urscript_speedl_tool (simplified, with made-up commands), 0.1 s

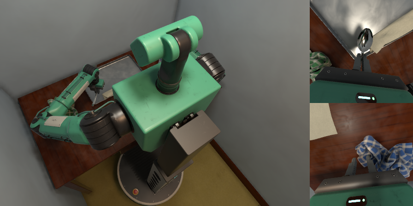R 202 1104 1006, 0 100 0, -56 0 83, 31. L -283 1103 686, 0 100 0, 99 0 -15, 6. Base. Camera 1996, 8 87 49, 100 -9 0

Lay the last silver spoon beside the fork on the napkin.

right: speedl(in_tool([0.000, 0.000, 0.000, 0.00, 0.00, 0.00]), a=5)
right: rq_move(183)
left: speedl(in_tool([0.065, 0.185, 0.009, -0.02, 0.01, 0.44]), a=5)
left: rq_move(255)
set_base([0.000, 0.000, 0.00])
